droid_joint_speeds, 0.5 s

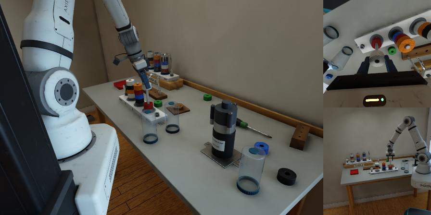R joints 23 23 122 -23 28 71, 473 -222 162, 6 -23 -97, 97 26 0, 43. Torso joints 537. Base. Camera -412 -259 465, 90 -3 -44, -6 -100 -6

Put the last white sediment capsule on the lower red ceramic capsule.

[0.00, 0.07, 0.01, -0.06, -0.07, 0.07, 0.64, 0.000, 0.000, 0.000, 0.000]
